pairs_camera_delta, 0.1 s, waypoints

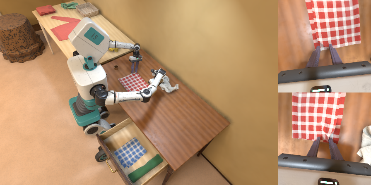R 98 -18 1716, -34 56 75, 81 -22 54, 35. L -50 -215 1873, -12 84 53, -81 23 -54, 35. Base. Camera 2118, 3 -64 -77

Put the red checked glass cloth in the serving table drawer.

R: position x=+11 y=-22 z=-24 rotation rx=-0.1 ry=+0.0 rz=+0.0 | L: position x=+4 y=-28 z=-19 | base forward=+0 left=+0 turn_left=+0.0
